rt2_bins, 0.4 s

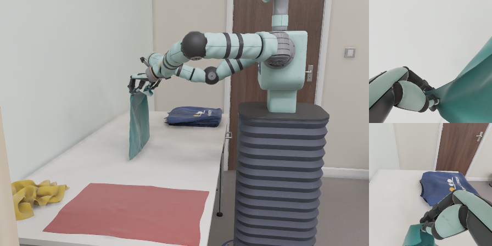R 633 -267 1078, 56 -15 -82, -48 -86 -17, 0, tips 12 32 104, 18 40 105, 3 38 105. L 613 117 1110, 42 0 -91, -89 18 -41, 0, tips 14 -38 104, 19 -43 106, 4 -32 102. Base. Camera 165 1526 1359, 15 -96 -25, -99 -15 0

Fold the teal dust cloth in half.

0 128 126 128 128 129 129 255 128 128 128 128 128 128 128 128 128 128 126 128 128 128 128 255 128 128 128 128 128 128 128 128 128 127 157 128
